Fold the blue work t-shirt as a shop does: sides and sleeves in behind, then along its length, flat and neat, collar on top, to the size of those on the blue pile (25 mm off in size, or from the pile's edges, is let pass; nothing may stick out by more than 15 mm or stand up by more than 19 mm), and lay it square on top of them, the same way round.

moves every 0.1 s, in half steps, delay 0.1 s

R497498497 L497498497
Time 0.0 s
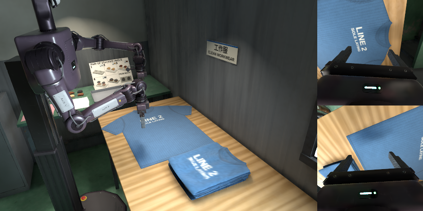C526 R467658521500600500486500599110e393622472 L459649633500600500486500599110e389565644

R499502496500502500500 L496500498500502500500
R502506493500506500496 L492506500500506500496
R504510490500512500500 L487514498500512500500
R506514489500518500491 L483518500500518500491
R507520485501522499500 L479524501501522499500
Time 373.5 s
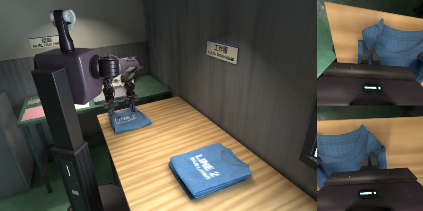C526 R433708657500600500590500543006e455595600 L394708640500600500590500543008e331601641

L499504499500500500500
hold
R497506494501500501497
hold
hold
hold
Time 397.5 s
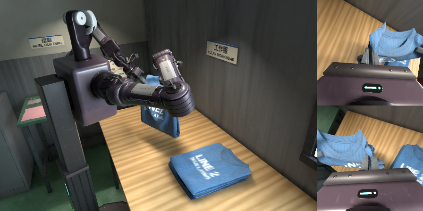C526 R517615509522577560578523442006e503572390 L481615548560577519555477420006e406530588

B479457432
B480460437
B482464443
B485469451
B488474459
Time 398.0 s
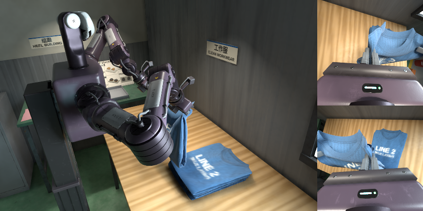C526 R523615455536577552562523425006e482572345 L497615501563577504534477409006e433531561

B491479467
B493485476
B496491487
hold
hold
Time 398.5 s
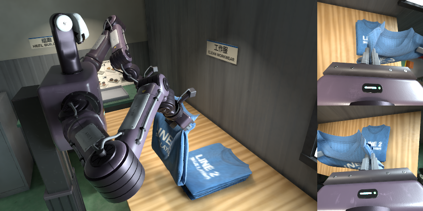C526 R521615434540577549554523419006e473572332 L500615483563577498525477406006e440531550

hold
hold
L496498496501502499500
Le497496497
hold
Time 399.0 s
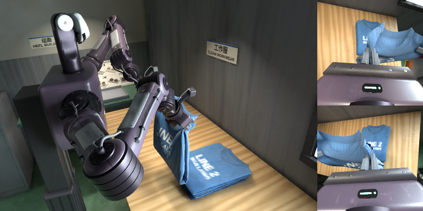C526 R521615435540577549554523419006e472572331 L500615484564577498525477406006e440530550

hold
hold
hold
hold
hold
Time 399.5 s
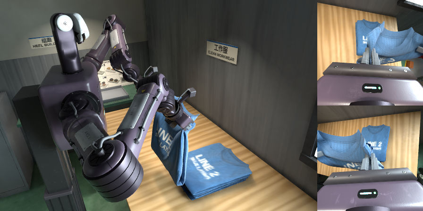C526 R521615435540577549554523419006e472572331 L500615484564577498525477406006e440530550

hold
hold
hold
hold
hold
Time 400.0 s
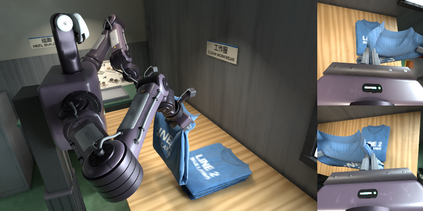C526 R521615435540577549554523419006e472572331 L500615483564577498525477406006e440530550

hold
hold
hold
hold
hold
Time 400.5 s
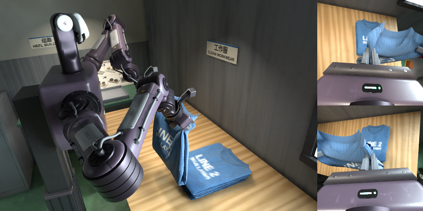C526 R521615435540577549554523419006e472572331 L500615483564577498525477406006e440530550

hold
hold
hold
hold
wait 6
B505501497
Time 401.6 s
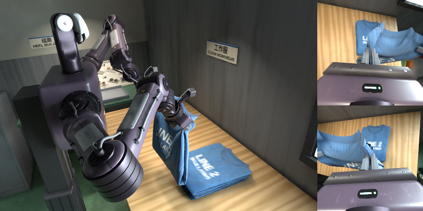C526 R521615435540577549554523419006e472572331 L500615483564577498525477406006e440530550

B516502492
B524503488
B524503488
B517502492
hold
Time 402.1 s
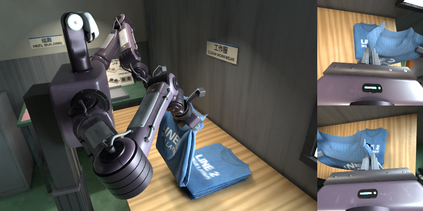C526 R532616435541578547551523417006e478572333 L513616484563578495522477405006e453530552

hold
hold
hold
hold
hold
